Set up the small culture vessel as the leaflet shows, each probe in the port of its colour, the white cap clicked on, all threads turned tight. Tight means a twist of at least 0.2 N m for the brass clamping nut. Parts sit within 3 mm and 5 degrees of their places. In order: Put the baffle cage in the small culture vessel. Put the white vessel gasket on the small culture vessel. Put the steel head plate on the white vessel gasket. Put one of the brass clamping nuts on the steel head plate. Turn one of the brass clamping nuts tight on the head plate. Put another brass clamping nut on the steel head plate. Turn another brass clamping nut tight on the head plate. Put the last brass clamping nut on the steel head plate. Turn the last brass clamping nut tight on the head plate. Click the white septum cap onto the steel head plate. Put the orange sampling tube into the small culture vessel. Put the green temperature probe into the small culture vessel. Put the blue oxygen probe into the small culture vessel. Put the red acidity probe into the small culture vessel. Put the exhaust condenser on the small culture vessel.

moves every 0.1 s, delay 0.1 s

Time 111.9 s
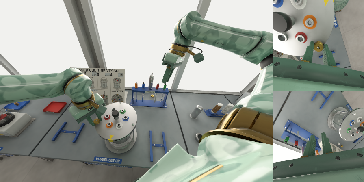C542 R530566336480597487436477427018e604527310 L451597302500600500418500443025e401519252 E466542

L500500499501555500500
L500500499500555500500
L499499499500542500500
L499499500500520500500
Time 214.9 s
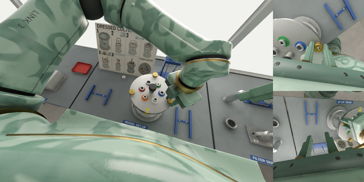C562 R571558272477597506403477499034e631518215 L532589282500600500526500403024e469516315 E515562

L498498500500554500500
L498498501500554500500
L498498501500554500500
L498498501500554500500
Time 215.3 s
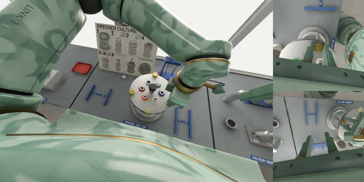C562 R571558272477597506403477499034e631518216 L532589282500600500445500416024e470513314 E515562

L498498501500554500500
L498498501500554499500
L499498500500554500500
L499499499500554500500
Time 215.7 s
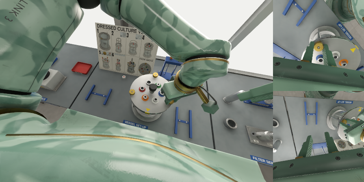C562 R571558272477597506403477499034e631518215 L532589282500600500401500483025e470510313 E515562

L499499499500555500500
L499499500500555500500
L499499500500554500500
L499499500500554500500
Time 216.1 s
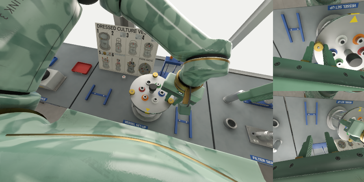C562 R571558272477597506403477499034e631518215 L532589282500600500428500569025e470508312 E515562

L498499500500555500500
L499500500500551500500
L499500501500531500500
L499500501500511500500
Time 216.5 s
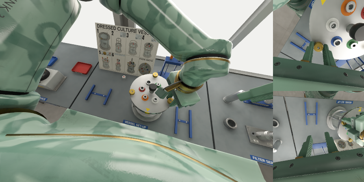C562 R571558272477597506403477499034e631518215 L532589282500600500485500599024e471507311 E515562

hold
hold
L500500501500500500510
hold
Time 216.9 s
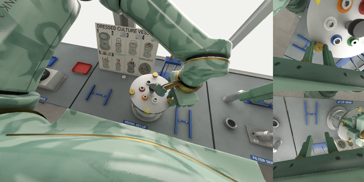C562 R571558272477597506403477499034e631518216 L532589282500600500490500600024e470506311 E515562

hold
hold
L500499499500496500500
L499499499500477500500
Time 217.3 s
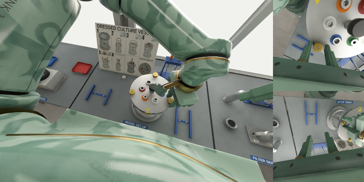C562 R571558272477597506403477499034e631518215 L532589283500600500489500599034e471507311 E515562

L499500499500456500500
L500500500500447500500
L500499500500446500500e499507503
L500499500500446501500
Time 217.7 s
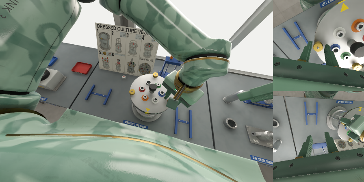C562 R571558272477597506403477499034e631518215 L532589282500600500431500572034e470507312 E515562

L499500500500446501500
L499500499500446500500
L500500499501447500500
L500500500501447500500
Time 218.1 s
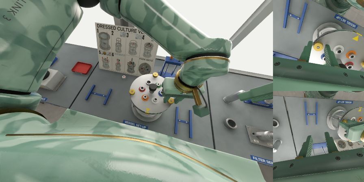C562 R571557272477597506403477499034e631518215 L532589282500600500401500487034e470510313 E515562

L500500500500446500500
L499500499500446500500
L499499499500446500500
L500499499500446500500
